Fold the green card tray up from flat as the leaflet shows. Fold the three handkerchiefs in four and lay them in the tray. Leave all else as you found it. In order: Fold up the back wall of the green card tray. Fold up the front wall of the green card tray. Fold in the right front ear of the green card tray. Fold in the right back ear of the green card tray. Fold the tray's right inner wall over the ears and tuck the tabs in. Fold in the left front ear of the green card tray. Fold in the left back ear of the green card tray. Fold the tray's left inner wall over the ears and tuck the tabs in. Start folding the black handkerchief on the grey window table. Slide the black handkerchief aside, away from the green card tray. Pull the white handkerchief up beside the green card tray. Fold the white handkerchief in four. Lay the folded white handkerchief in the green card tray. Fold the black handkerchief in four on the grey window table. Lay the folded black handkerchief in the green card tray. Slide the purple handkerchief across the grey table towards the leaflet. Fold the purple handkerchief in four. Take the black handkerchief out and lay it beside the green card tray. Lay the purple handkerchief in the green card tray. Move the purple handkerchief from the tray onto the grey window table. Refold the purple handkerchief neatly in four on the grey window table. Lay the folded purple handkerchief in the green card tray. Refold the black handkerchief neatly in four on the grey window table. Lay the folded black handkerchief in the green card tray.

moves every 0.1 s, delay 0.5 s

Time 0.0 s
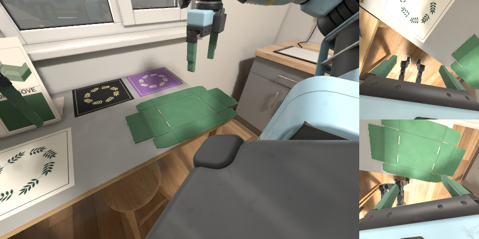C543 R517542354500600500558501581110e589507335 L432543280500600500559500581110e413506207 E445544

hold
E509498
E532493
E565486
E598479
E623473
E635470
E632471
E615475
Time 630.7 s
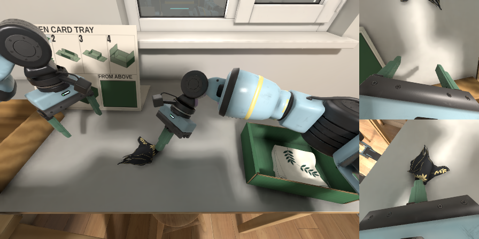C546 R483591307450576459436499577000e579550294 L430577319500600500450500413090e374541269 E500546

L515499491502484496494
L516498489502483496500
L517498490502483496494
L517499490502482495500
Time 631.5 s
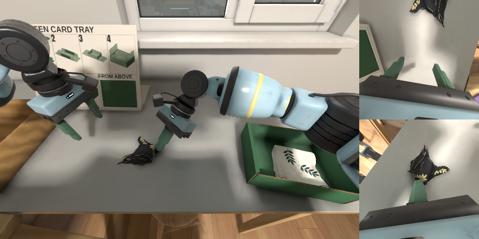C546 R483591307449576459436499577000e579549294 L436576315505600504472505404074e374542268 E500546

L515499490502483496493
L516499491502483496500
L516500491502482495497
L516501491501483494500
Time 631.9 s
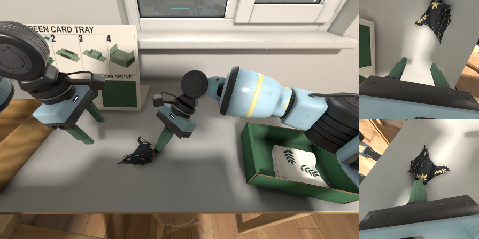C546 R483591307449576459436499577000e579549294 L443575310510599508499508400062e373542268 E500546

L516502492501484493496
L517503492501484492500
L517504492501483492496
L517504493501483493500
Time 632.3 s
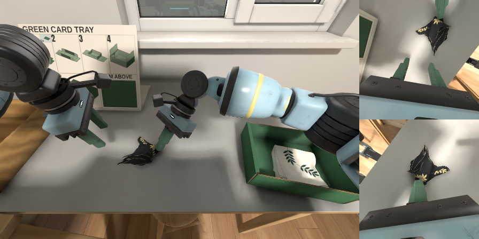C546 R483591307449576459436499577000e579549294 L450575306513598515525511404049e374541269 E500546

L517504493501484493496
L517504492501484492500
L516504492501483492496
L516504493501483493500e508501508
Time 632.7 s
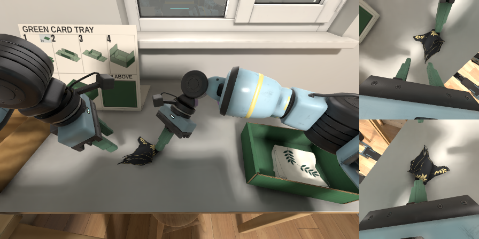C546 R483591307449576459436499577000e579549294 L456575302517596520546510412042e375542270 E500546

L516505493501484493497e510500509
L516505493501484493500
L516507494501484492496
L518509496501484492500
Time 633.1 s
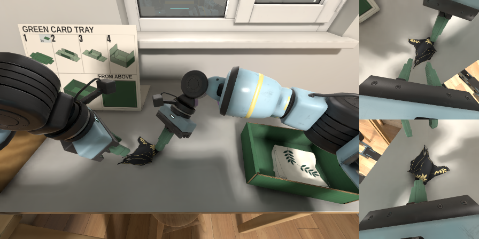C546 R483591307449576459436499577000e579549294 L464577298523593528570504429034e377544272 E500546

L518511499500484492500
L515512501500487493500
L511510502501491495500
L506506501
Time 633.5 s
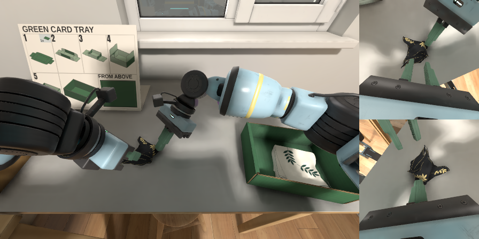C546 R483591307449576459436499577000e579549294 L471579295525590535585496448027e381545276 E500546

hold
hold
hold
L500500500
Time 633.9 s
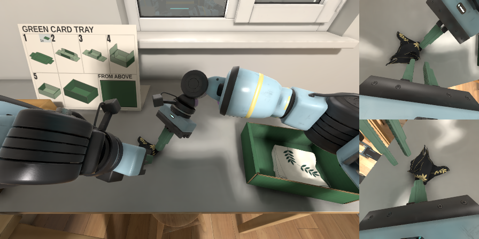C546 R483591307449576459436499577000e579549294 L478583294527587542594486468023e388550281 E500546

L500501501
L499503501
L498506502
L499509504
L500510505
L500510505
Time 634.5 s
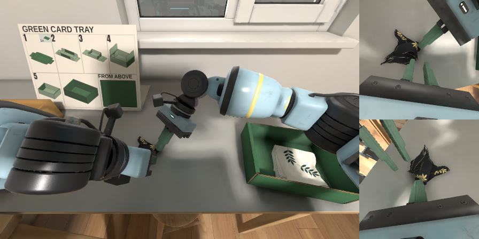C546 R483591307449576459436499577000e579549294 L480584294528586543595484472023e390551282 E500546

L501509505
L501507504
L501504503
hold
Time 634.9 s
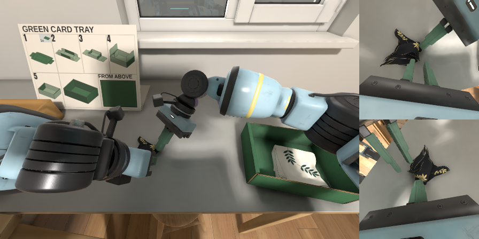C546 R483591307449576459436499577000e579549294 L480587295528586543595484472023e389553281 E500546

hold
hold
L501501500500500500495
L501501500500500500477
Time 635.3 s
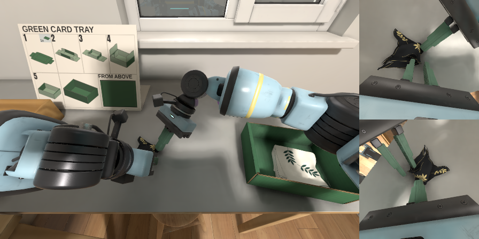C546 R483591307449576459436499577000e579549294 L480590297528586543595484472023e389555281 E500546

L501501501
L500501501
hold
hold
hold
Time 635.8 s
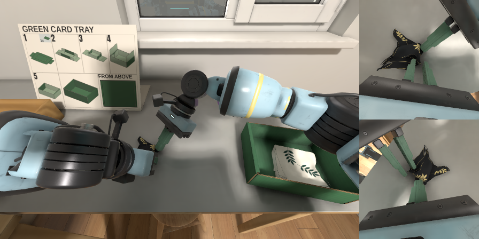C546 R483591307449576459436499577000e579549294 L480591297528586543595484472012e389555281 E500546

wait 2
L500498501500499499500
L499495502499499497500
L498492504499499496500
L497490506499498496500
L496491508499498496500
L495492509499498496500e490494493
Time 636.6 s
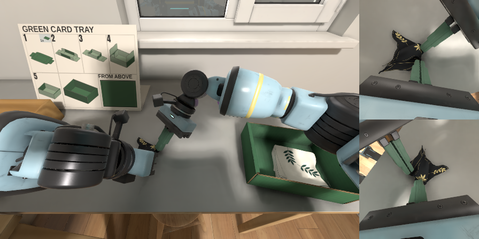C546 R483591307449576459436499577000e579549294 L480591297528586543595484472002e389556281 E500546

L496494507
L497496506500499498500
hold
R501505500
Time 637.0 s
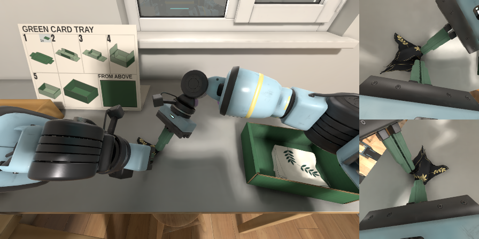C546 R483591307449576459436499577000e579549294 L480588298531585543594479473002e387555279 E500546

hold
hold
L498499503499500499500
L496498507
